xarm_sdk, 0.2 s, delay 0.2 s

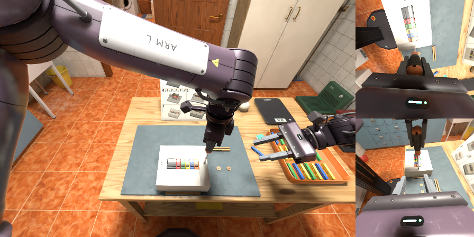R 380 -263 232, 1 86 -51, 100 -1 1, 46. L 400 -105 241, 0 -1 -100, 96 -29 0, 33. Base. Camera 133 -2 651, 67 1 -74, 1 -100 0
right.set_servo_cartesian([380.3, -262.6, 232.4, 179.3, -59.3, 89.9])
right.set_gripper_position(358)
left.set_servo_cartesian([400.2, -105.2, 240.9, 179.7, 0.3, 72.9])
left.set_gripper_position(252)
base.move(0.0, 0.0, 0.0)

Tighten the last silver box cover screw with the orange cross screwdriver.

right.set_servo_cartesian([380.5, -262.6, 232.3, 179.3, -59.4, 89.9])
left.set_servo_cartesian([398.5, -102.8, 238.2, 179.8, 0.2, 22.4])
left.set_gripper_position(4)
